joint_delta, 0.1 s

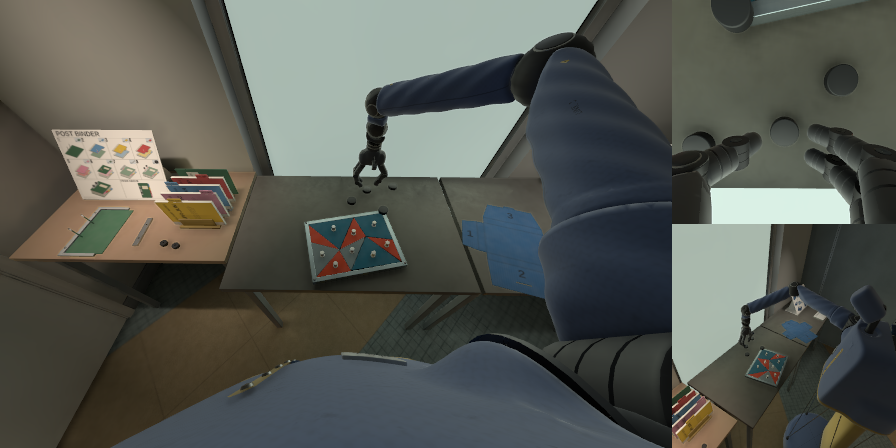R joints 96 29 -121 78 -64 11 60, 893 -244 59, -1 1 -100, 17 99 1, 50, tips 0 -37 177, 15 36 178, -15 35 178. Torso joints 741. Base. Camera 133 -13 768, 60 -6 -80, -11 -99 0

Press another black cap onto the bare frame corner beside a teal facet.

R497502501503504492503501t500500500i500500500m500500500 B500500500
